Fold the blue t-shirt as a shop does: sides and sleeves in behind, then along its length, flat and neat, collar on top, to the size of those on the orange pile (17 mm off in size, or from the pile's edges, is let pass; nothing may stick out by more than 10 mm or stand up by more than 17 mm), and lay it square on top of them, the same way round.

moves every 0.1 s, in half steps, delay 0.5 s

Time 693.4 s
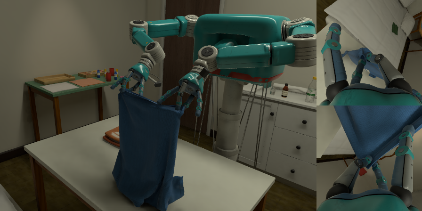C519 R468566485448564443457423453000t500500624i583500619m500511627r425500622e474515583 L514564439448564443457423453000t500495621i576500622m500488627r424500622e612519453

hold
hold
hold
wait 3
Re502482494
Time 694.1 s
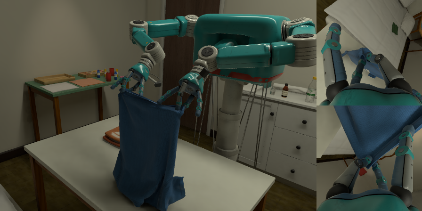C519 R468566485448564443457423453000t500500624i583500619m500511627r425500622e474515583 L514565439448564443457423453000t500495621i576500622m500488627r424500622e612519453

R501498502501500498500e504458487
Re504446487
Re509448484
R501496504e511448482
Re514450481
Re519448478
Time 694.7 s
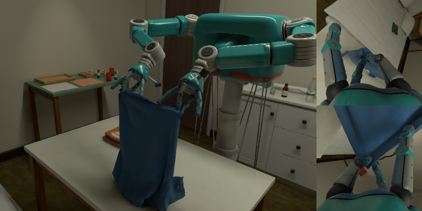C519 R469566485449564443457423453000t500500624i583500619m500511627r425500622e474514583 L514564439448564443457423453000t500495621i576500622m500488627r424500622e612519453

R499496504e518456480 L502496501
R499488502e511472491 L502490501
R499480502 L501480502
R501474504 L501472502
